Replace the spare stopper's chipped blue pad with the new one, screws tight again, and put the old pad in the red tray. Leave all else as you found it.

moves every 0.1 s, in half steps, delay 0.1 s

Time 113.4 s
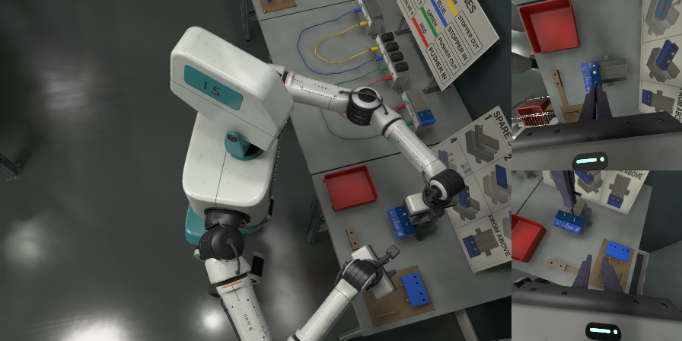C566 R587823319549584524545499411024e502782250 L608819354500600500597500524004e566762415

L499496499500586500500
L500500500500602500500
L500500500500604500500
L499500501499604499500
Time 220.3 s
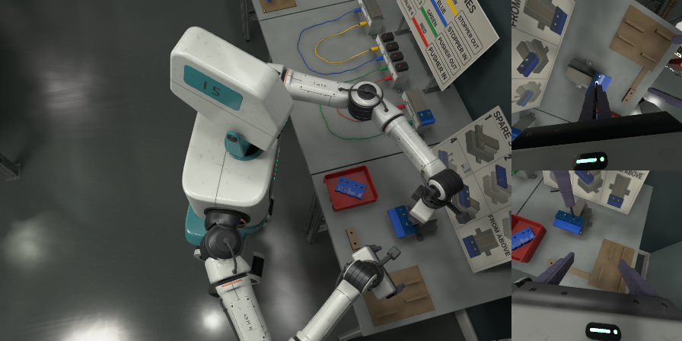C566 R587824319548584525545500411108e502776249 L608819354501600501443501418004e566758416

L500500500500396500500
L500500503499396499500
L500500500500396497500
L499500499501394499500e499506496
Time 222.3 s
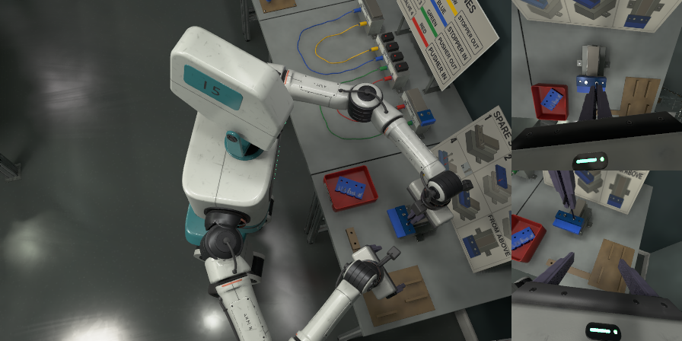C566 R587824319548584525545500411108e502776249 L608821354501600501537501407004e566759416

L500500500500602500500
L500500500500602500500
L501500501500600503500
L500500500501600501500
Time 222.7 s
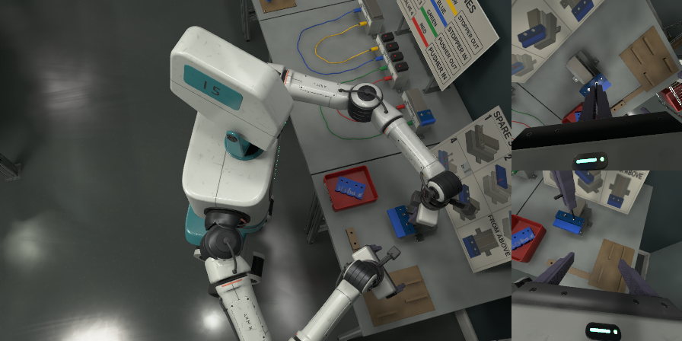C566 R587824319548584525545500411108e502776249 L608821354501600501460501408004e566759416

L500500500500602500500
L500500500500602500500
L500500500501600501500
L500500500501600501500
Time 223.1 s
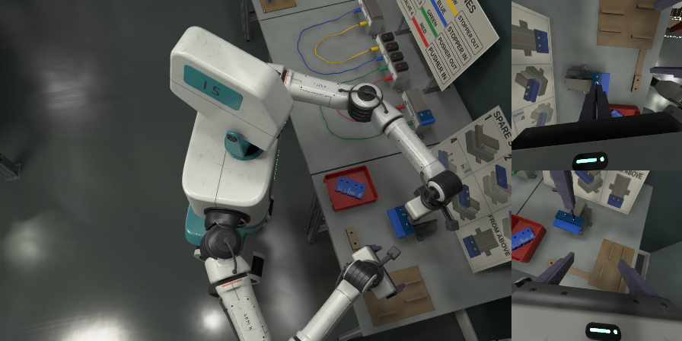C566 R587824319548584525545500411108e502776249 L608821354501600501407501463004e566759416

L500500500501600501500
L501500501499602501500
L501500501499602501500
L500500500500600500500
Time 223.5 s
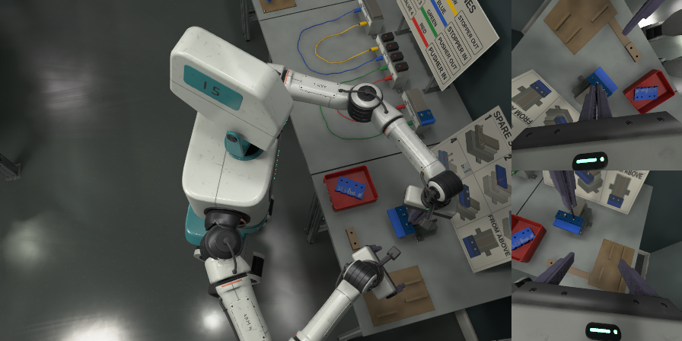C566 R587824319548584525545500411108e502776249 L608821354500600500408500539004e566759416

L500500500503600500500
L500500500501602501500
L500500500501602501500
L500500500500600500500
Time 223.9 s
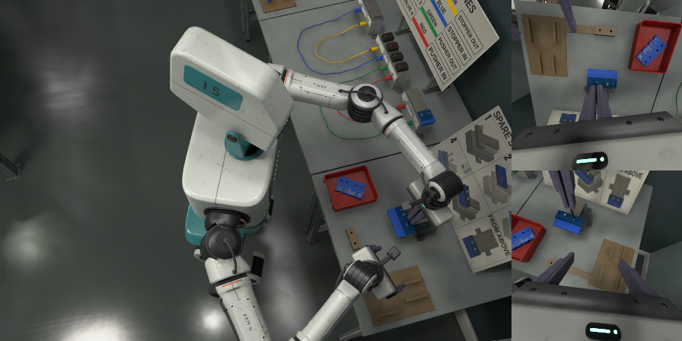C566 R587824319548584525545500411108e502776249 L608821354500600501462499592004e566759415

L500500500500594500500
L500500500501560501500
L500500500503524500500
hold
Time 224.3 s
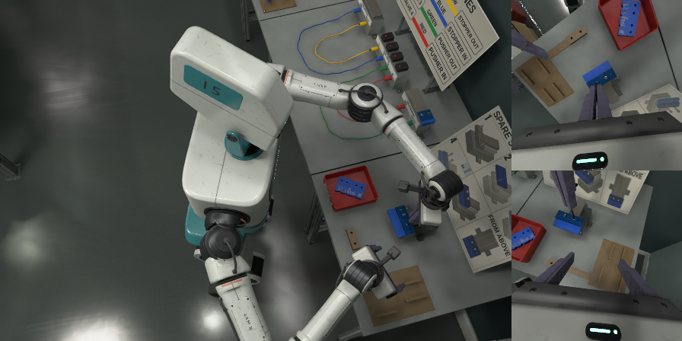C566 R587824319548584525545500411108e502776249 L608821354500600500515500599004e566759416

hold
L499500499503534500500
L500500500501560501500
L500500500501544501500
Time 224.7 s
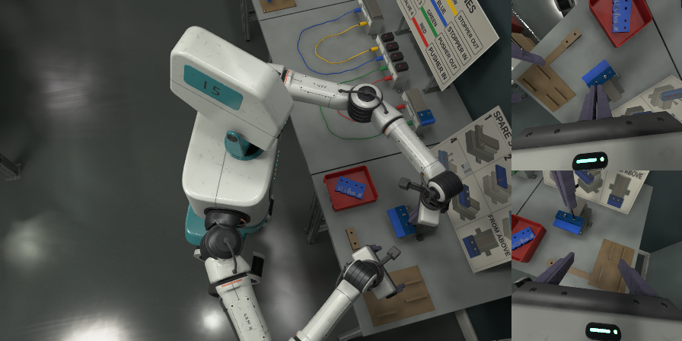C566 R587824319548584525545500411108e502776249 L608821354500600501531499595005e566759415

hold
hold
R496492504500494497460 L499500501501478499500
R492484509500488494460 L499500501501458499500
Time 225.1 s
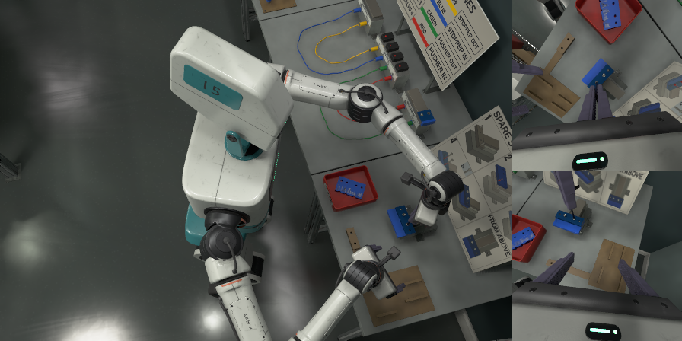C566 R587823319549584525546500411108e502776249 L608821354500600500540500592005e566759415

R487480510501486493460 L500494500503470500500
R486478511501482490500 L500484500500486500500
R483474514501480490460 L497470500499486499500
R482472518501478490460 L496462501494476500500
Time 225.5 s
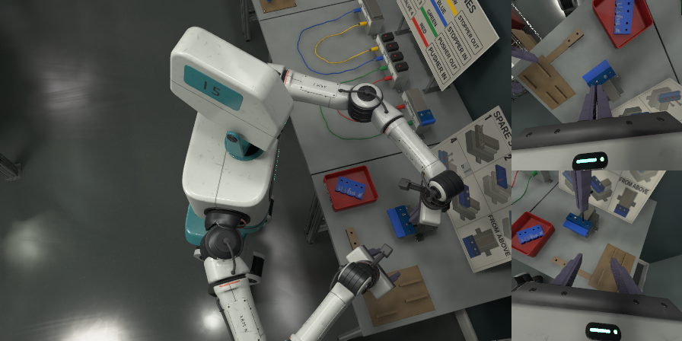C566 R584819321550580532557497418068e498775247 L608819354501600501520499598004e566758415

R482468518501476487460 L489466500487452501500
R479466518501476487460 L480476503480432503500
R477468520501474487464 L475484503476424504500
R479466518501474487500 L472488503472422509500
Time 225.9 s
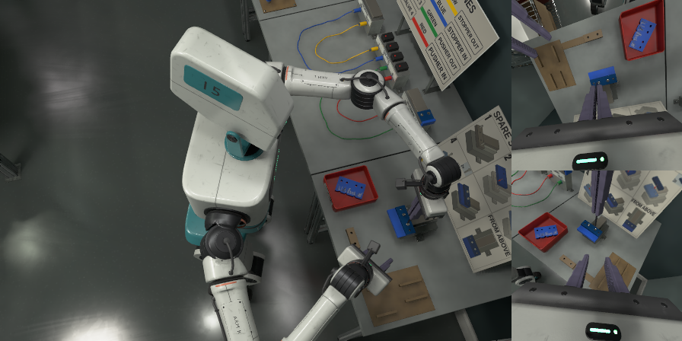C566 R580811325551575541570491429029e493773246 L605812354502599490479510597004e568756424

R477468520501474487500 L470490502472422514500
R480470523501472487500 L472492503470424519500
R483476526503472486500 L470494502470426521500
R486482526503472486500 L472496503470426524500
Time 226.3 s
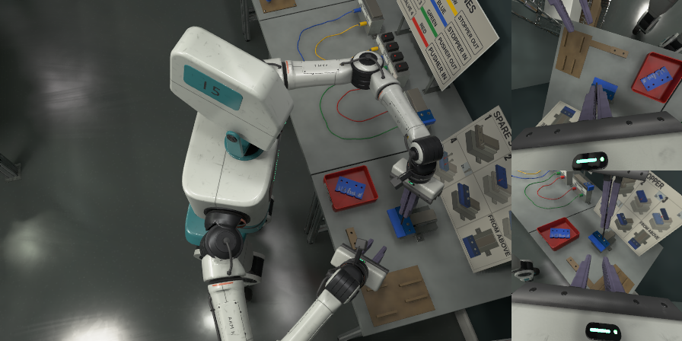C566 R575804330549570553582484445028e489772244 L598810355504595470427523565004e569759442

R492490528503472486500 L472498503470428530500
R497498528501472487500 L472498503470430533500
R500506528501474487500 L473500502470432536500
R504512527501478490500 L472502503469434537500
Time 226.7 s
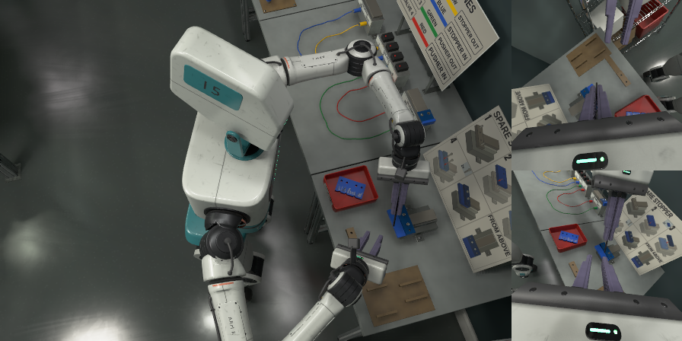C566 R574803336543564564590475464024e489773244 L592809355505587451401512511004e567765457

R507512524501480490500 L473504504468436541500
R506514523501480490500 L475504503469438545500
R504512518500484492500 L475504503469442548500
R504510516501486493500 L476502502469446548500
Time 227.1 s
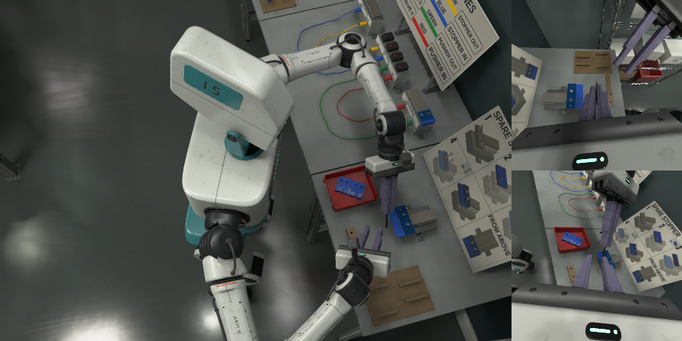C566 R575806342537560571592469478024e492776246 L586810356507575434409477464004e563773470

R504508513500488494500e513504504 L482502502473454544500
R503508511500490494500 L484502501478464537500
R503506508 L483504503480480523500
R501506507 L482506504483492509500
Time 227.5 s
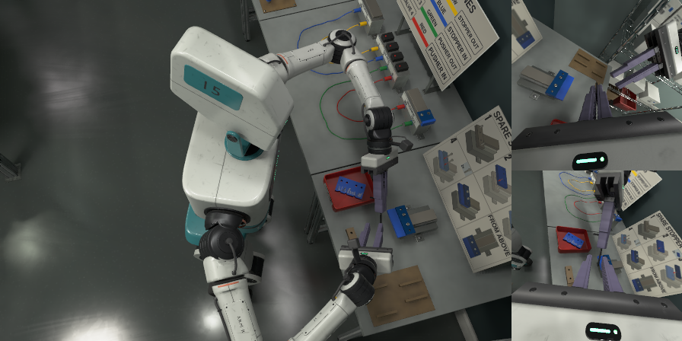C566 R576808344534558574592464486024e495778247 L581810357508563423436444447004e557780479

R501504504 L486504503
R501502501 L493502501
hold
hold
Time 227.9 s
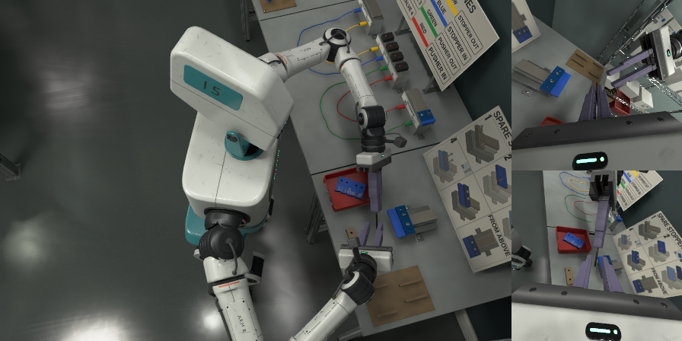C566 R576808345534558574592464486024e496779247 L579811357509559420439440449004e553783483

hold
R507514518
R513526532
R514526534
R513522527
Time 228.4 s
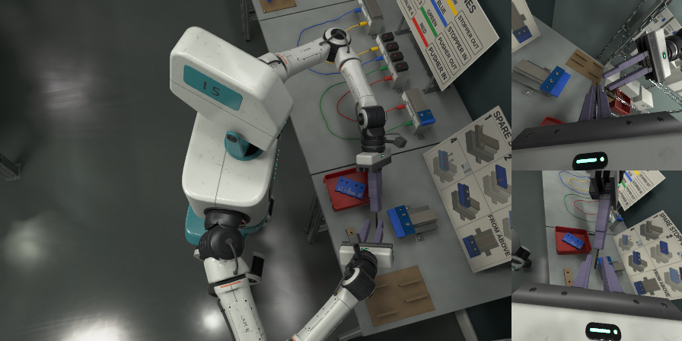C566 R577811349534558574592464486024e499781249 L579811357509559420438440449004e553783483

R509518520
R506512514
R503506508
hold
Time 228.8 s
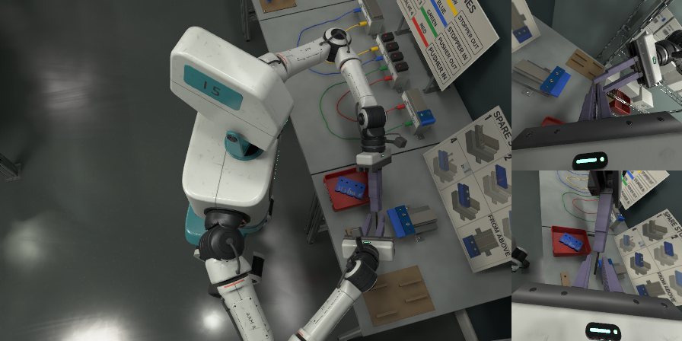C566 R580815354534558574592464486024e504783251 L579811357509559420438440449004e553783483

hold
hold
R501500499500500500476
hold
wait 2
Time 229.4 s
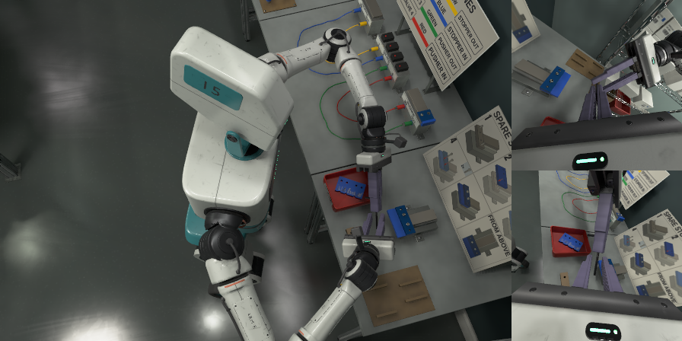C566 R580815354534558574592464486024e504783252 L579811357509559420438440449004e553783483

hold
hold
hold
hold
L500500500499500501520
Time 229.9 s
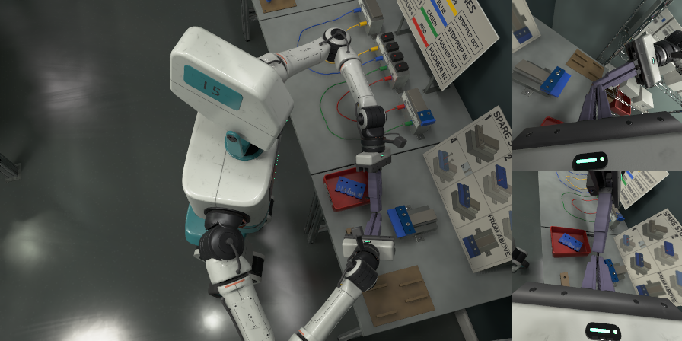C566 R580815354534558574592465485005e504783252 L579811357509559420438440449004e553783483

hold
hold
R499498501500500500500
R500498500
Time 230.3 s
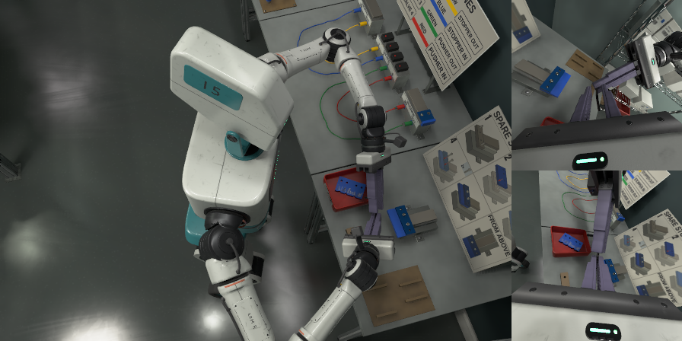C566 R580815354534559574592465486004e504783252 L579811357509558419439439449024e553783483

hold
L499496504
L497490514
L497484523
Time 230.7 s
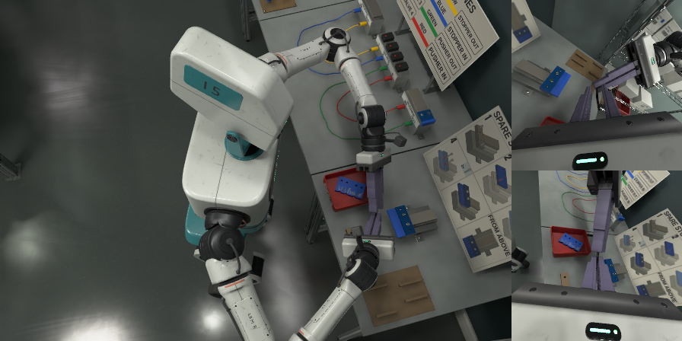C566 R580815354534559573592465485004e504783252 L579810358509558419439439449024e553783483

L497480525
R501502499499508504500 L497478531501500501500
R503504494494524514500 L497478537503500500500
R503504491490540524500 L499480541504498499500
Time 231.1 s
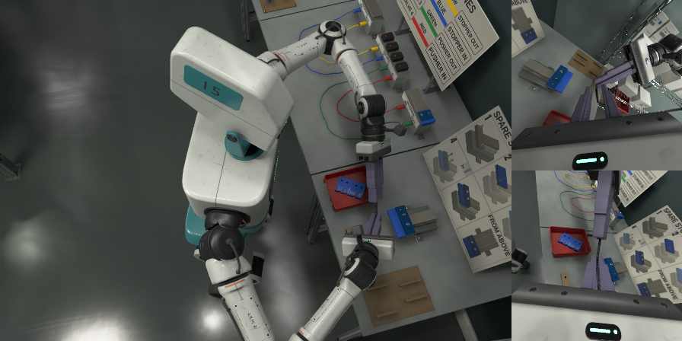C566 R580816354536560571593467481004e504783252 L578806364509559420439440449024e550780488

R504506490489550531500 L502484544508496500500
R507506487489556534500 L507488547511492500500
R506506483489558534500 L512492548514490497500
R503506480490560533500 L514500551518488496500
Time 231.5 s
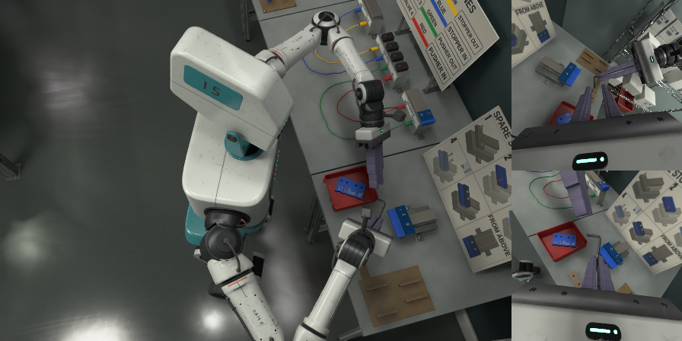C566 R581817351544575550584486448004e511779254 L579803375513564425441444442024e546776494

R503508475493562533500e548480531 L514504551523484497500
R504510467496562530500e537482522 L516506552525482497500
R503512458500564525500e524492518 L516506552524482496500
R503516449506566520500e507498507 L517506554524482496500
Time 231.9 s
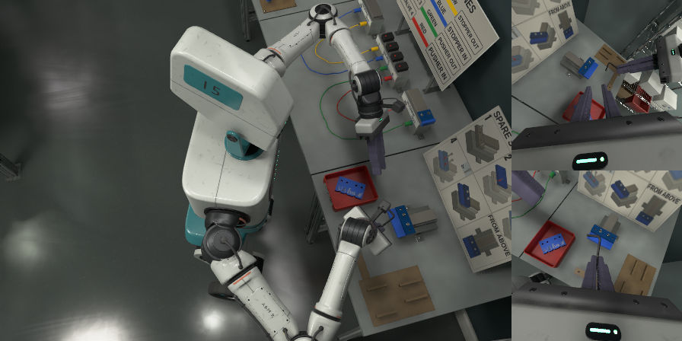C566 R582819345542587526553500415004e521775260 L583803386524575439447457427024e544771496

R504518442509566514500 L517504554527482496500
R504518436509566511500 L516502552527482496500
R502518435509568511500 L514502551524484496500
R502520438510568510500 L513504549521484496500
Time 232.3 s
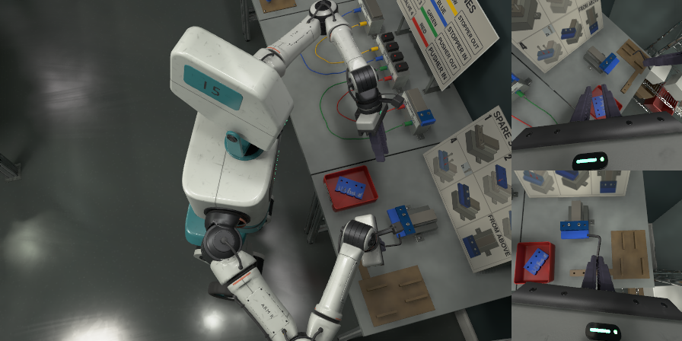C566 R583823331541590510503509400004e520776260 L587804398534584458457474413024e544767496

R503522441510566507500 L513504547521484496500
R503526443511566506500 L512502542520486497500
R501526448514568503500 L510500538520488497500
R500528452513568501500 L509502537517488497500
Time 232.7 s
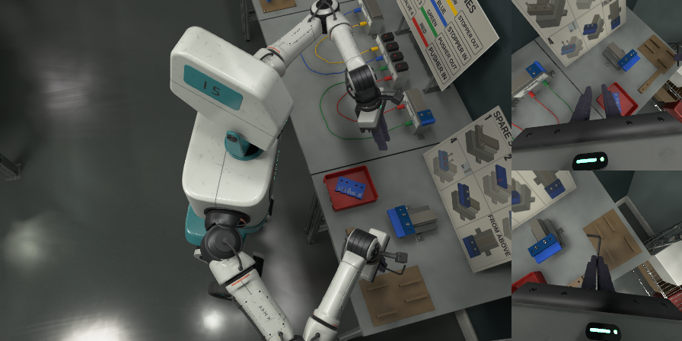C566 R583828318538592497453517414004e517779258 L589804408540588476467489406024e545765496

R501530453513566501500 L509502534516488499500
R501534456513564499500e487510493 L509502531513492499500
R500538458513562499500 L507500524
R498544465511554500500 L504500521
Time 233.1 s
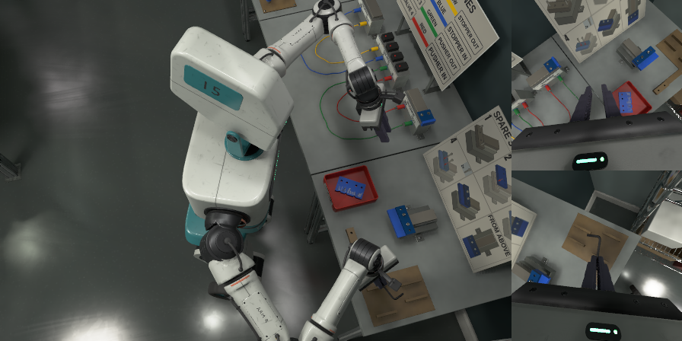C566 R583835308534593488417524450004e514782257 L591805415543589487473499404024e546763494

R500554475508540500500 L504500518
R501556484504524499500 L504500516
R499550493501510499500 L504500513
R499538499 L503500508
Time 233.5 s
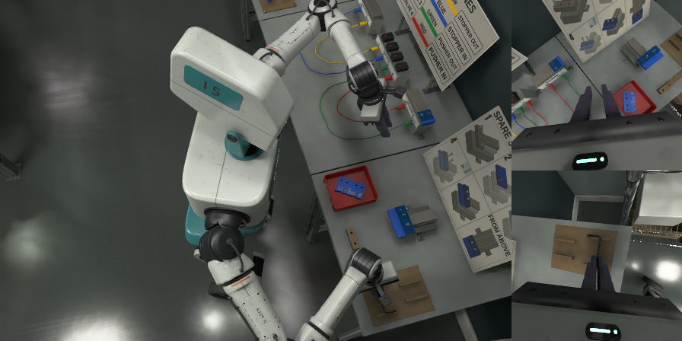C566 R583847303531594485407527475004e512787257 L592805419543589488473499404024e543764497

R500526500 L501500507
R501516501
hold
hold
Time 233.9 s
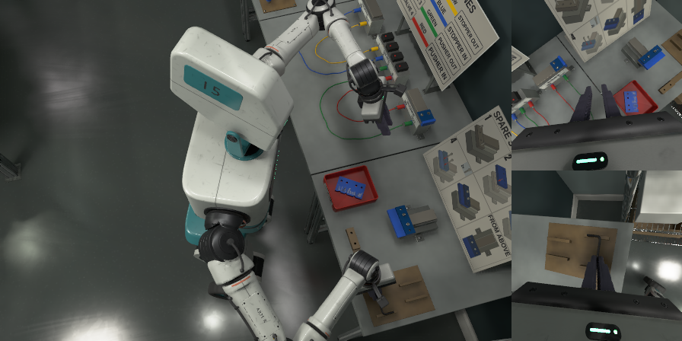C566 R583852303531594485407527475004e511790258 L593805421543589488473499404024e542764498

hold
R499500501500500500514 L500500500500500500540
L500500500500500500540
L500500500500500500540
L500500500500500500540
L500500500500500500540
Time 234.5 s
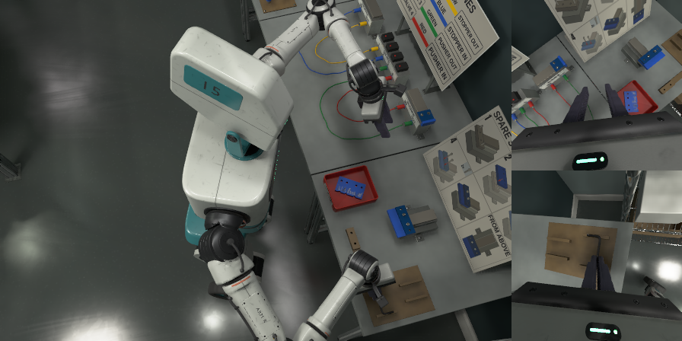C566 R583852303531594485407527475008e511790258 L592805421543589488473499404052e542764498

L500500500500500500540
L501500501500500500540
L501500501500500500540
L500500500500500500530
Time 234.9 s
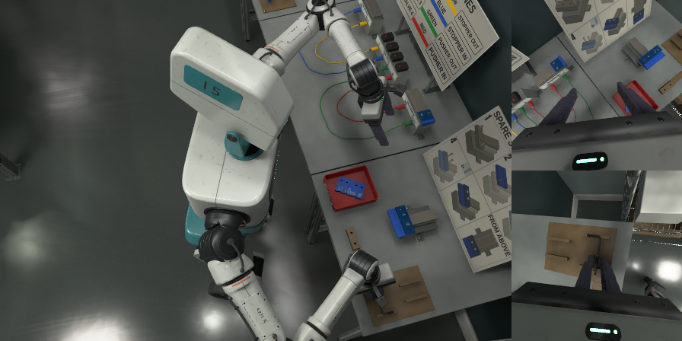C566 R583852303531594485407527475018e511790258 L593805421543589488473499404109e542764498

hold
hold
hold
R500486500
R500464500
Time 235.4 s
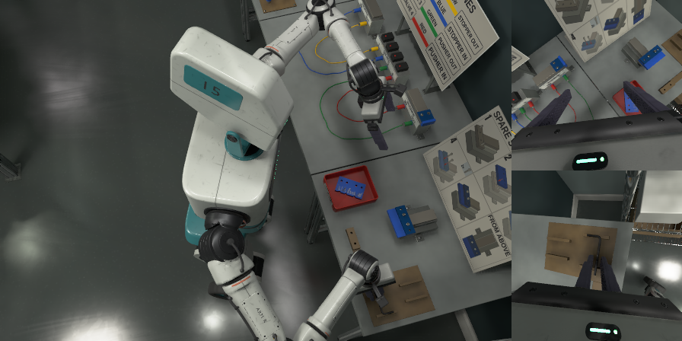C566 R583852303531594485407527475018e511790258 L593805421543589488473499404128e542764498

R503442503501500499500
R506428508503498497500
R510422518504498496500
R516426527506498494500
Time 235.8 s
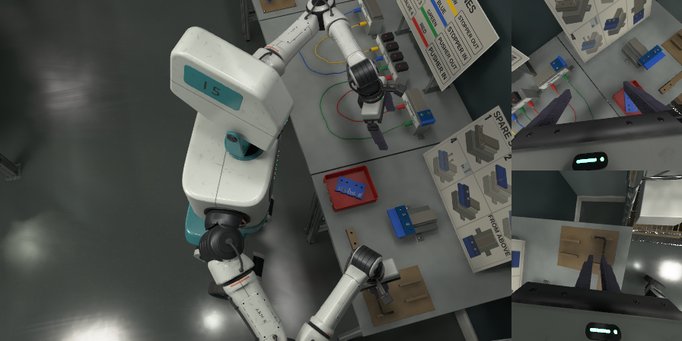C566 R584838304533593486408529475018e512786257 L593805421543589488473499404128e542764498

R517436531507496493500
R517448528506496491500e516482507
R513460521504498493500e513482504
R509470517504498496500 Le497496503
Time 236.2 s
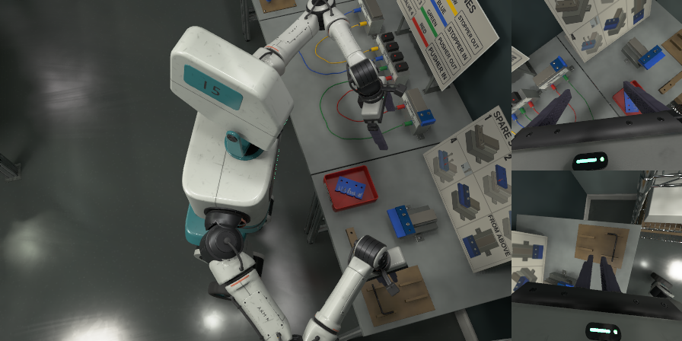C566 R587824311539592491410535474018e516782258 L593805421543589488473499404128e542764498

R506482511
R504490504
R501498501
hold
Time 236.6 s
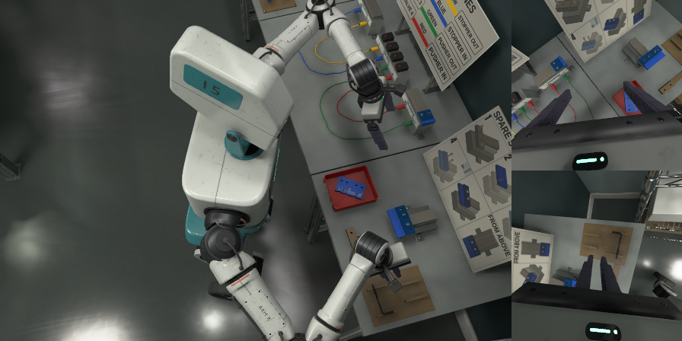C566 R588821313540591493411537474018e518779259 L593805421543589488473499404128e542763498

hold
hold
hold
hold
